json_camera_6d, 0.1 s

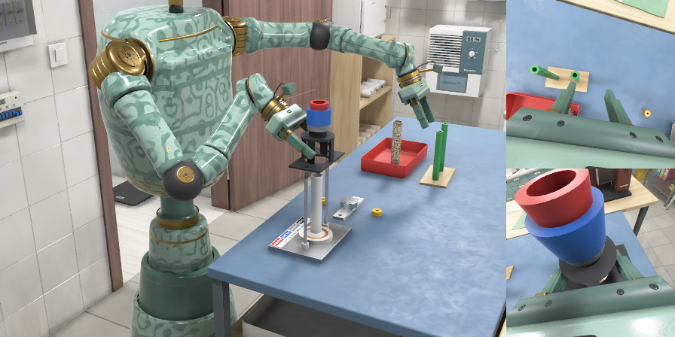R 152 -49 1474, 73 66 -19, -51 33 -80, 75. L 512 -139 1829, 41 90 10, -51 32 -80, 54. Base. Camera 753, -2 -93 -37
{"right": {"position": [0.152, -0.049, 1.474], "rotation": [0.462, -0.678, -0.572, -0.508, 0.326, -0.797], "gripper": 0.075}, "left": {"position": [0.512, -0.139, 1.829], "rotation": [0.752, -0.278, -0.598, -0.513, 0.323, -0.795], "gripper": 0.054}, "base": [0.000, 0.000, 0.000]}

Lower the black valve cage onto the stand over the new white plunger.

{"right": {"position": [0.153, -0.049, 1.479], "rotation": [0.465, -0.680, -0.568, -0.502, 0.326, -0.801], "gripper": 0.065}, "left": {"position": [0.536, -0.141, 1.851], "rotation": [0.747, -0.287, -0.599, -0.513, 0.325, -0.795], "gripper": 0.054}, "base": [0.000, 0.000, 0.000]}
